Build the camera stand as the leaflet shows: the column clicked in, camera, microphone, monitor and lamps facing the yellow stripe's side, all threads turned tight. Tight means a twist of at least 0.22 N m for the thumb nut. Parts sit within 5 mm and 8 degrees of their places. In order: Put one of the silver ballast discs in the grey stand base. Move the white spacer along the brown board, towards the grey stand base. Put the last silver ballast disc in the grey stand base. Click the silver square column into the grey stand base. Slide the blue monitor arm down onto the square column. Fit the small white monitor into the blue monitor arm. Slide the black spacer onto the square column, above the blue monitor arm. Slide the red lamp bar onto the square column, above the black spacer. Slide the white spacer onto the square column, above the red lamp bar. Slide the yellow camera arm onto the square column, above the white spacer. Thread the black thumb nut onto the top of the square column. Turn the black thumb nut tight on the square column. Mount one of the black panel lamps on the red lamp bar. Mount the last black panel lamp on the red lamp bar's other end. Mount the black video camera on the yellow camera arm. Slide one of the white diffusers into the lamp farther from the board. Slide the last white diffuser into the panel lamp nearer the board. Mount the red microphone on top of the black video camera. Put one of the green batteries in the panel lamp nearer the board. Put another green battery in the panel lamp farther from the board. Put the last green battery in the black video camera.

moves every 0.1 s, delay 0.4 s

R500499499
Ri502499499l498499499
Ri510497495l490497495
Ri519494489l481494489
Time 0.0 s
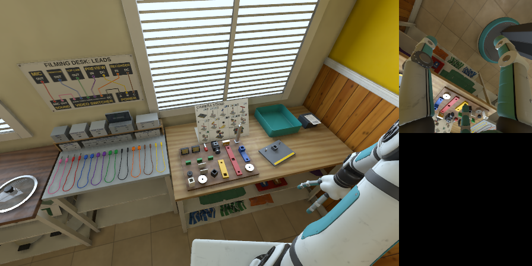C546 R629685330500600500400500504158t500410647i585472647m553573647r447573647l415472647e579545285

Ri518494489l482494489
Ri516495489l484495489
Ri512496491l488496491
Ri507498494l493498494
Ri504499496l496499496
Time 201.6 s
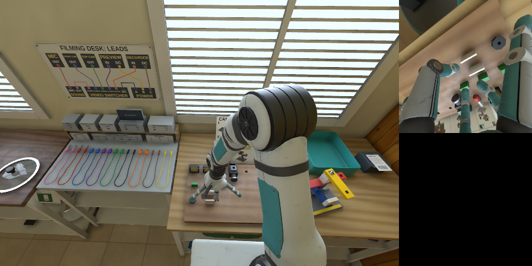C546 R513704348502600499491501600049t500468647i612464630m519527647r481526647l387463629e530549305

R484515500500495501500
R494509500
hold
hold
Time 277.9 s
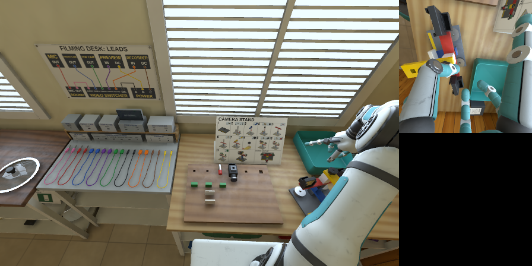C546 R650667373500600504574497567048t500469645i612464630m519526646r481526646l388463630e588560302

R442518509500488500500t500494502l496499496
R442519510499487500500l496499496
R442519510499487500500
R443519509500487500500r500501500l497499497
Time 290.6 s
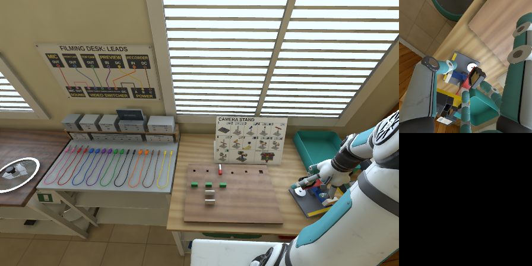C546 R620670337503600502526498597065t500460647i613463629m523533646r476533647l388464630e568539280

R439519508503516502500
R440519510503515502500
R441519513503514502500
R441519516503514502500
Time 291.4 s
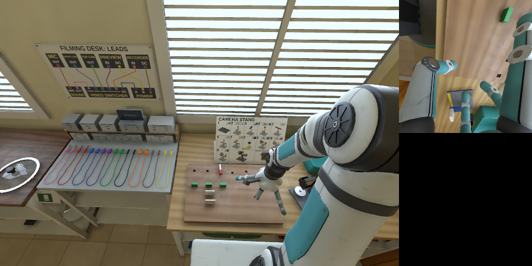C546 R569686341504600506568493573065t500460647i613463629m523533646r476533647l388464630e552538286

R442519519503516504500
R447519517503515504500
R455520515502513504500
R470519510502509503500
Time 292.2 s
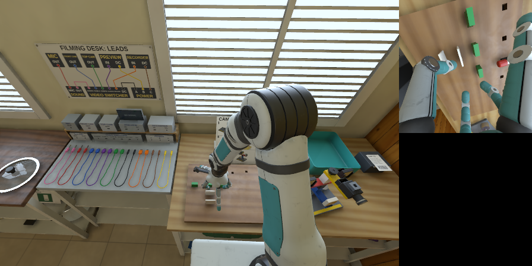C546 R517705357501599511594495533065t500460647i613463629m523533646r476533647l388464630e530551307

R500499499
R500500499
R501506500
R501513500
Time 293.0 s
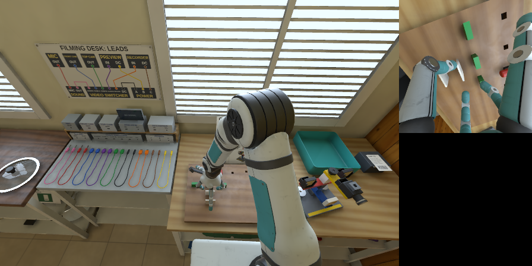C546 R512711359500599512596496529065t500460647i613463629m523533646r476533647l388464630e526556312

R501505499
hold
R501499499
hold
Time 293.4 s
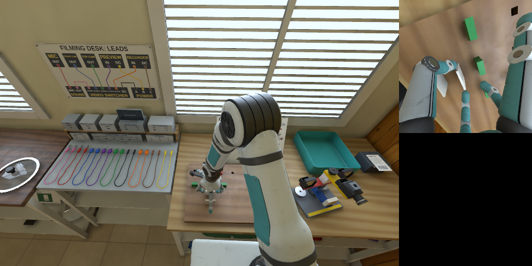C546 R512719359500599512596496529065t500460647i613463629m523533646r476533647l388464630e524562317

hold
hold
R502499499
R503499499
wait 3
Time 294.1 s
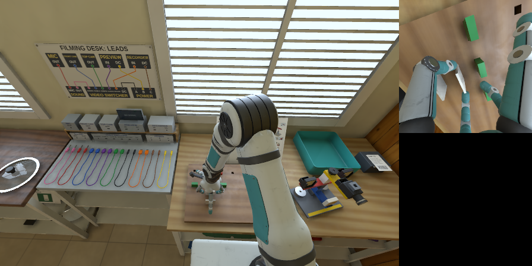C546 R512721359500599512596496529065t500460647i613463629m523533646r476533647l388464630e524563318

Rt500503500m498498500r502497500l499500499
Rt500507500m496495500r504494500
Rt500510500m495492500r506491500
Rt500511500m494491500r506491500
Rt500502499i499500501m499498500r502498499
Rt500505497i496501504m498498498r503495497l501500500
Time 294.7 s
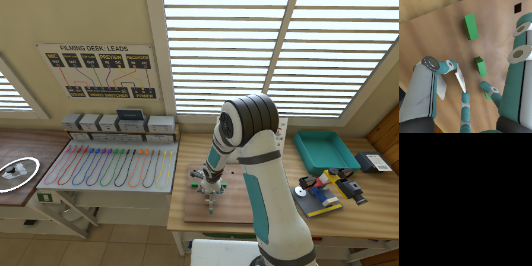C546 R513721359500599512596496529065t500460647i613463629m523533646r476533647l388464630e524563318

Rt500509495i494502505m497496497r505491495l504501503
Ri494502506l506502505
R501494500t500510496i494502505m497496498r505490496l505502504
R501485499i494502505r505489496l503501502
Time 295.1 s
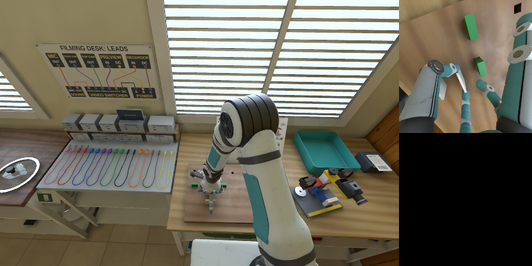C546 R513721359500599512596496529048t500467648i613463629m518524646r481528648l389464631e524563318

R502475499i494502505l502501501
R503467500t500509497i494502504
R510463500
R522462502
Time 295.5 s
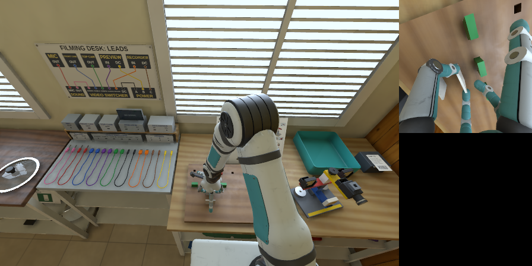C546 R513720359500599512596496529045t500469646i606465635m515521644r482528647l398467638e525562318

R537466504i496501502r504488496
R550474507500501500500i495502503l496498497
R558480507
R561482507i495502503
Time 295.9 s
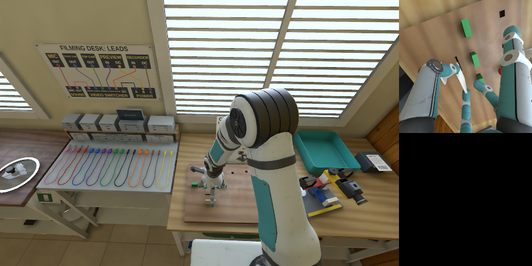C546 R515707359500599512596496529044t500469646i599468640m514520643r482528647l404469643e529553309

R562482508
R562482508
R562482507500501499500
R562482507
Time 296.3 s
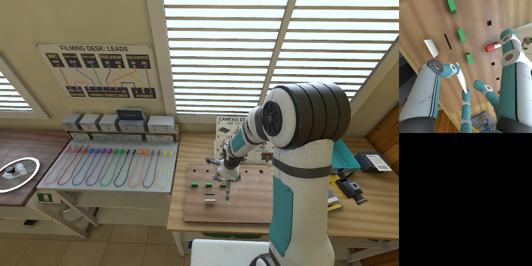C546 R534695362500599512596497528044t500469646i595469643m514520643r481528647l404469643e541546301

R562483508
R562483508500499499500
R562483508500497499500
R562482508501496499500
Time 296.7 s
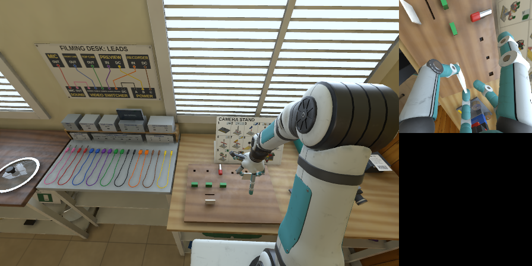C546 R561687365500599512596497527044t500469646i592470644m514520643r481528647l404469643e552543297

R562482507500496499500
R561482507500496499500
R561483508500495499500
R561483508500495499500
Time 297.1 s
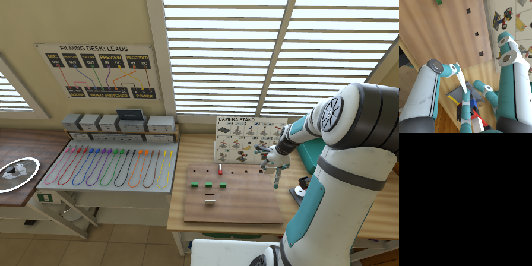C546 R588680369499599512596497529044t500469646i592470645m514520643r481528647l404469643e562544296

R561482507500496500500
R561482506500496500500r504487495
R561482502500495499500
R560483496501495499500
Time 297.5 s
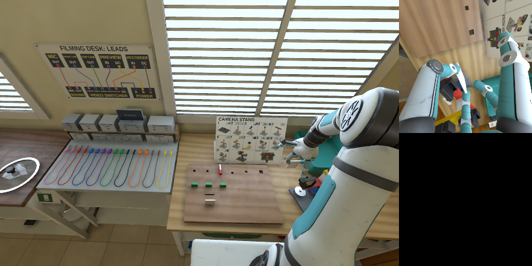C546 R612673372499599513594497535044t500469646i592470645m514520643r481528647l404469643e572548297

R560483489501495499500
R559483484500495499500
R554487482500495499500
R546494484500496499500
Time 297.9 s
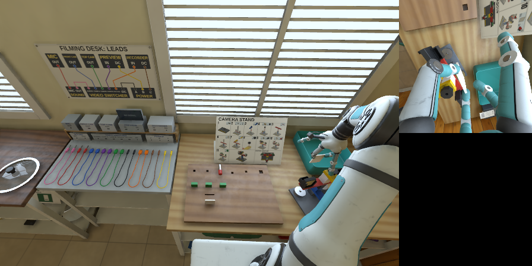C546 R642665375498599512590497543044t500469646i592470645m514520643r481528647l404469643e584555300

R535506487500497500500
R523520491500497500500
R512527495
R504524498
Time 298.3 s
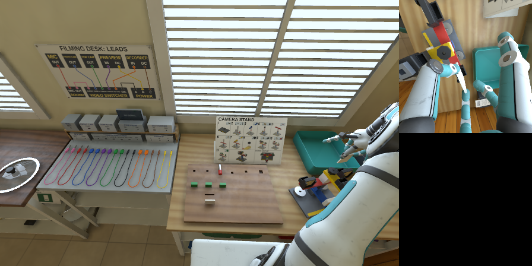C546 R668658370497599512587496550044t500469646i592470645m514520643r481528647l404469643e596564299

R500516499
hold
hold
hold
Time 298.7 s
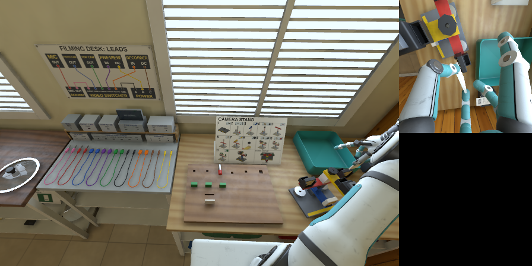C546 R679666366496599512584497553044t500469646i592470645m514520643r481528647l404469643e604573300

hold
R498499499
R497499499
hold
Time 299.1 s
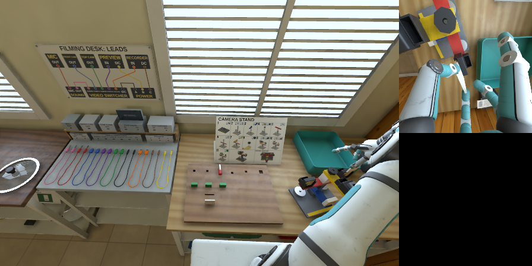C546 R680670366496599512585497553044t500469646i592470645m514520643r481528647l404469643e605574300

hold
hold
R499499498501500501500
R499500496501501503500
R499501495501501505500
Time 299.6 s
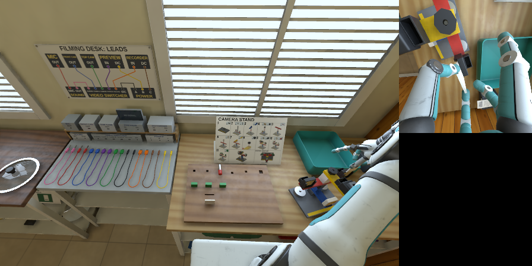C546 R679670366497599512585496553044t500469646i592470645m514520643r481528647l404469643e605574300

R500502497500500505500
R501502499500500504500
R500503500
R499502500
R498500501
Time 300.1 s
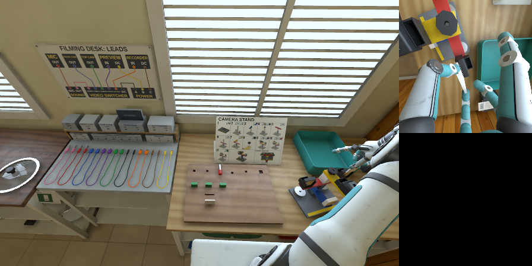C546 R679670365494599513585499553044t500469646i592470645m514520643r481528647l404469643e606575300

R498500501
R499502501
R499502500
R500501499
